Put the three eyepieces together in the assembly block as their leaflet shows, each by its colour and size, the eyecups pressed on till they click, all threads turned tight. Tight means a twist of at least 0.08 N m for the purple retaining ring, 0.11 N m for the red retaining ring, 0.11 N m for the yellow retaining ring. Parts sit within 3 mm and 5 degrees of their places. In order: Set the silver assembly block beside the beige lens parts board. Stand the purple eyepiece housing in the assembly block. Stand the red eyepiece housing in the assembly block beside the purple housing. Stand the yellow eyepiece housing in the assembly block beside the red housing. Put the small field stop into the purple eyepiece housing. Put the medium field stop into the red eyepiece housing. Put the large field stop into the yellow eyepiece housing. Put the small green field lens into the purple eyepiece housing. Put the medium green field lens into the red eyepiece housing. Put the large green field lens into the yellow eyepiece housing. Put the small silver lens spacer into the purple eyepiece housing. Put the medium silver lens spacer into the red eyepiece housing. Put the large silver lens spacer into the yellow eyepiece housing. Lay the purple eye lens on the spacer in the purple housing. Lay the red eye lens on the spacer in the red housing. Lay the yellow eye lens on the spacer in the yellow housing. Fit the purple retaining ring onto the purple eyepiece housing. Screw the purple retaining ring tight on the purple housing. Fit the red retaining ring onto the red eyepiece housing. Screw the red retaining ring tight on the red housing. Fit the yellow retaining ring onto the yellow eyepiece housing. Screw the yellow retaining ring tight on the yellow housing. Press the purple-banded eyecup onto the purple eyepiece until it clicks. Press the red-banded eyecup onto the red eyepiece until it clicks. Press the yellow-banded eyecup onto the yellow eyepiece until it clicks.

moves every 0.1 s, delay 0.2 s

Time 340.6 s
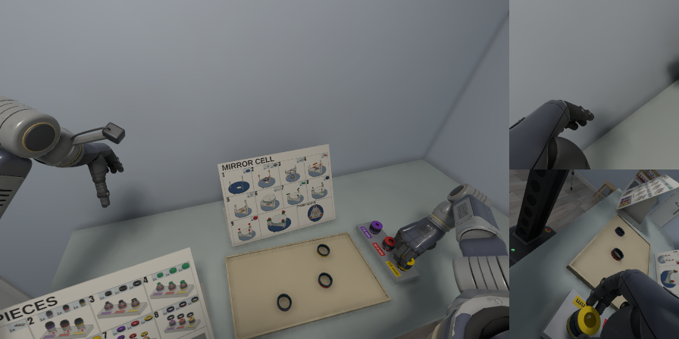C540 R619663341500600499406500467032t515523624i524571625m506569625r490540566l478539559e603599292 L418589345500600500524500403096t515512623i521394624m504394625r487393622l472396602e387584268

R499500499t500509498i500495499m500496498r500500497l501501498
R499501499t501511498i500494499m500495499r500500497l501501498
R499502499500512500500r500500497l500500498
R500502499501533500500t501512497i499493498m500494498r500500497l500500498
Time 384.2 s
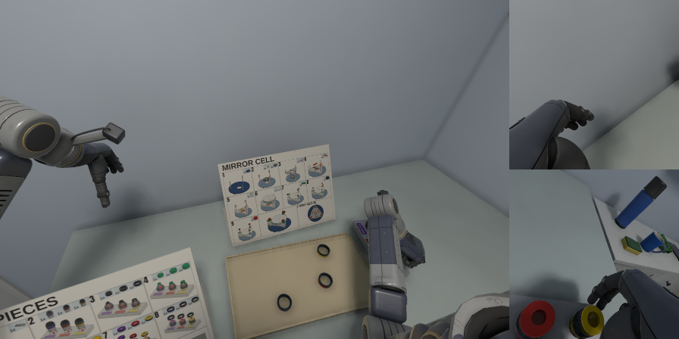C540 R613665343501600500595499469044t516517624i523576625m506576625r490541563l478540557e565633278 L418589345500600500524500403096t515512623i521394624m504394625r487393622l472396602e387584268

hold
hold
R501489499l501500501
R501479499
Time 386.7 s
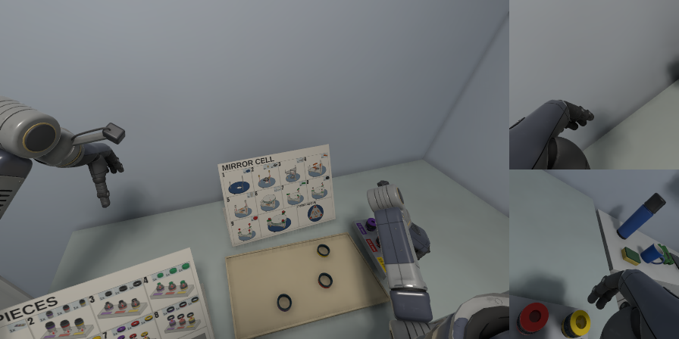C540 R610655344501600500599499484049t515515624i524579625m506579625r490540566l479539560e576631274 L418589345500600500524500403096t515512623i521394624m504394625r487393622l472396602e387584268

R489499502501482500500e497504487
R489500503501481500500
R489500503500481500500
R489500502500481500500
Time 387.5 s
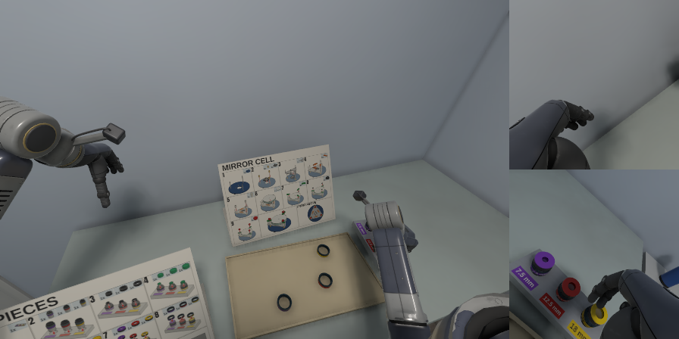C540 R600655348500600500591500541050t515515624i524579625m506580625r490540566l479539560e571635263 L418589345500600500524500403096t515512623i521394624m504394625r487393622l472396602e387584268

R489500503501481500500
R489500502500481500500
R489499502500481500500e500501494
R489499503500481500500
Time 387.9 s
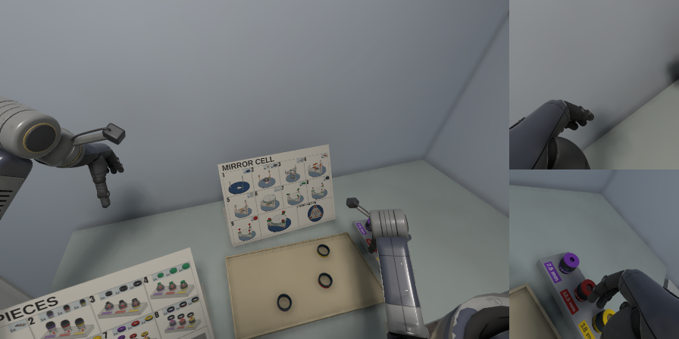C540 R595655349501600501576499565050t515515624i524579625m506580625r490540566l479539560e568637259 L418589345500600500524500403096t515512623i521394624m504394625r487393622l472396602e387584268

R489500503500482500500
R489500502500482501500
R489499502501481501500
R489499502501481500500
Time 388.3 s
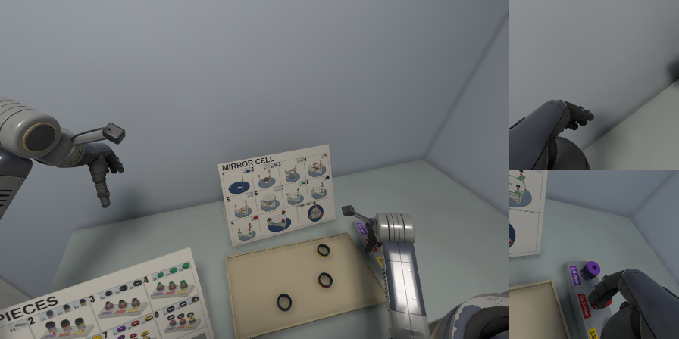C540 R590655351500600500554499584050t515515624i524579625m506580625r490540566l479539560e568637257 L418589345500600500524500403096t515512623i521394624m504394625r487393622l472396602e387584268

R489500502500481500500
R490500502500481500500
R490500503500482500500
R489500503500482500500e512496501
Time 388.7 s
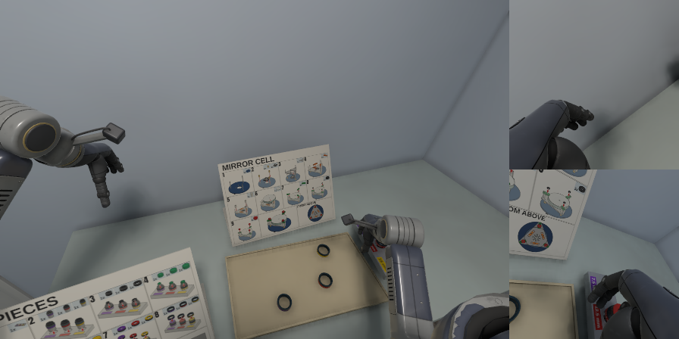C540 R585655352500600501528499596050t515515624i524579625m506580625r490540566l479539560e569637257 L418589345500600500524500403096t515512623i521394624m504394625r487393622l472396602e387584268

R489500502500481500500
R490499501500481500500
R488499502500481501500
R488500502500481501500
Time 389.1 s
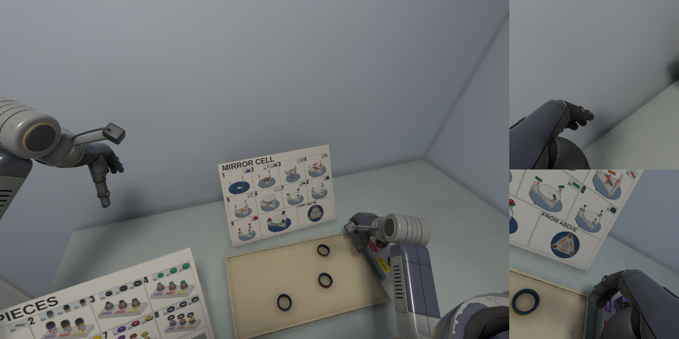C540 R581655354500600501499499600050t515515624i524579625m506580625r490540566l479539560e573635257 L418589345500600500524500403096t515512623i521394624m504394625r487393622l472396602e387584268

R488500502500481500500
R488499501500482500500
R489499501500482500500
R488500500500481501500
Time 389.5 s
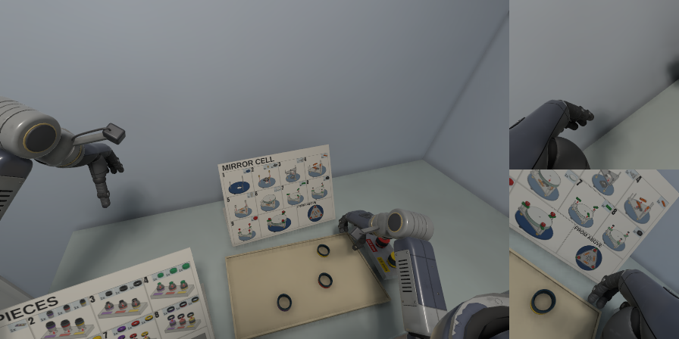C540 R575655355500600500471500596050t515515624i524579625m506580625r490540566l479539560e578633260 L418589345500600500524500403096t515512623i521394624m504394625r487393622l472396602e387584268

R487500500500481501500
R487499499501481500500
R487499499501481500500e512492509
R487500498500482500500e513491510
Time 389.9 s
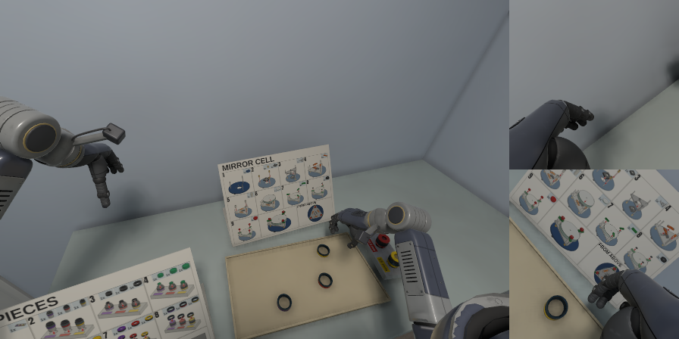C540 R570655355499600500445499583050t515515624i524579625m506580625r490540566l479539560e583631264 L418589345500600500524500403096t515512623i521394624m504394625r487393622l472396602e387584268

R486500497500482500500
R485500496500481500500
R485499496500481501500
R484499494500482501500
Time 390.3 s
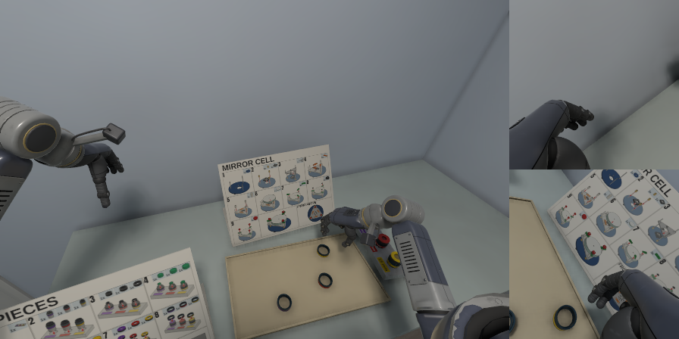C540 R564655355500600501423499564050t515515624i524579625m506580625r490540566l479539560e587627268 L418589345500600500524500403096t515512623i521394624m504394625r487393622l472396602e387584268

R483500493500482500500
R481500491500481500500
R480499488500481500500
R476500481500482500500
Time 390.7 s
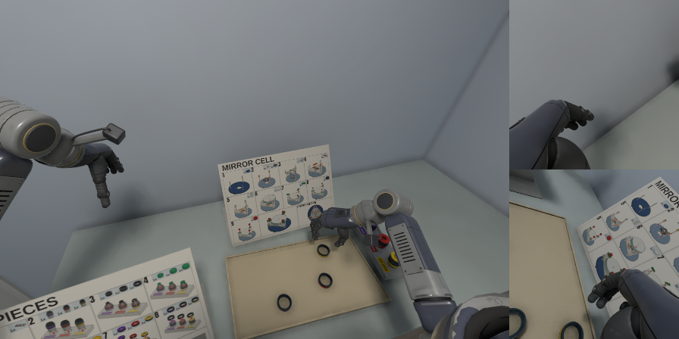C540 R556655352499600500408499540050t515515624i524579625m506580625r490540566l479539560e588625272 L418589345500600500524500403096t515512623i521394624m504394625r487393622l472396602e387584268

R472500475500482500500
R469500467500485500500e494507492
R467500460500488500500
R467501456499490500500
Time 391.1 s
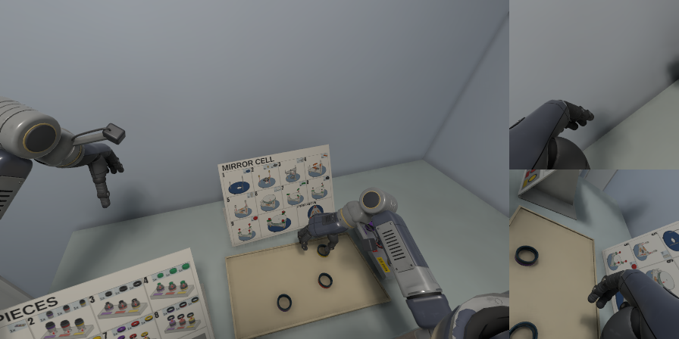C540 R545656343499600500401499513050t515515624i524579625m506580625r490540566l479539560e586627271 L418589345500600500524500403096t515512623i521394624m504394625r487393622l472396602e387584267

R467502457499490500500
R469507460500491500500
R473513464500492501500
R480519473499494501500e475510477
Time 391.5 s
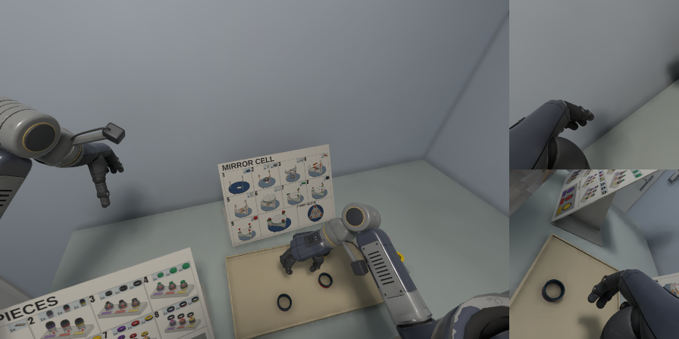C540 R531656325500600500400500497050t515515624i524579625m506580625r490540566l479539560e577634261 L418589345500600500524500403096t515512623i521394624m504394625r487393622l472396602e387584268

R488522483499496500500e479506482
R494520491e484504487
R498516496e491503493
R501509499
